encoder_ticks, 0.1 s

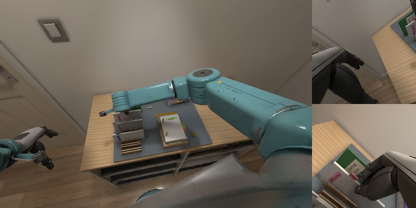R joints 73 13 -97 82 32 -76 94, 539 -43 126, -1 0 -100, 98 -22 0, 0, tips 15 39 124, 24 55 125, 6 54 125. L joints 15 32 -14 138 21 -102 33, 400 237 235, 0 0 -100, -100 0 0, 96, tips 15 12 123, 21 -106 124, 4 -106 125. Torso joints 371. Base. Head -23 50. Camera 118 -30 663, 59 -25 -77, -39 -92 0
2879,2198,949,2978,2417,1183,3118,0,15,39,124,24,55,125,6,54,125,2223,2410,1891,3623,2290,884,2421,96,15,12,123,21,-106,124,4,-106,125,371,0,0,2048,1784,2622

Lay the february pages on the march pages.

2916,2214,973,3026,2450,1141,3104,0,17,54,119,22,48,123,5,46,121,2222,2410,1891,3623,2290,884,2421,96,15,12,123,21,-106,124,4,-106,125,372,0,0,2048,1785,2622
